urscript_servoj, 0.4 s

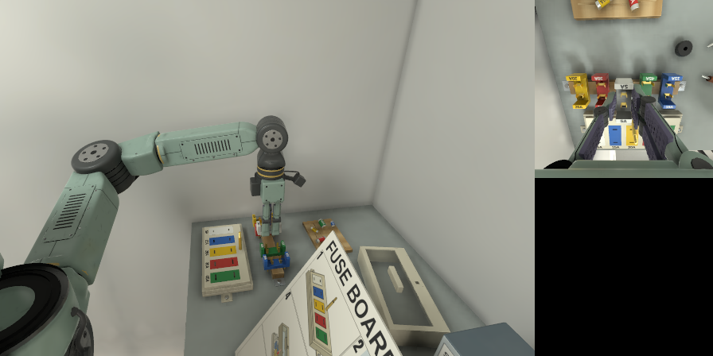R joints -69 106 78 99 72 99 -8, 698 145 74, 0 0 -100, -42 -91 0, 23. Torso joints 582. Base. Camera 336 -334 524, 53 71 -46, 81 -59 2
servoj([-1.2035, 1.8463, 1.3672, 1.7254, 1.2635, 1.7233, -0.1375])
rq_move(206)
set_torso([0.582])
set_base([0.000, 0.000, 0.0000])

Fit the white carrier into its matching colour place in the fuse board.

servoj([-1.3463, 1.8818, 1.2742, 1.7256, 1.2075, 1.8048, -0.0317])
rq_move(255)
set_base([0.000, 0.000, -0.0001])
